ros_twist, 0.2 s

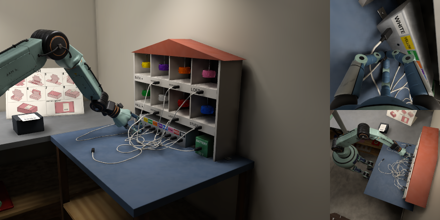R 692 195 16, 77 -6 -64, 25 -89 38, 9, tips 0 -9 146, 10 6 147, -12 11 146. Base. Camera -17 -975 454, 58 78 -24, 80 -59 1

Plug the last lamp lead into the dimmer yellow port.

twist: {linear: {x: 0.000, y: 0.000, z: 0.000}, angular: {x: 0.00, y: 0.00, z: 0.00}}
gripper: {position: 0.000}
thumb: {thumb_x: 0.000, thumb_y: 0.029, thumb_z: -0.016}
index: {index_x: 0.007, index_y: 0.005, index_z: 0.000}
middle: {middle_x: 0.037, middle_y: -0.018, middle_z: -0.028}
cmd_vel: {linear: {x: 0.000, y: 0.000}, angular: {z: 0.00}}
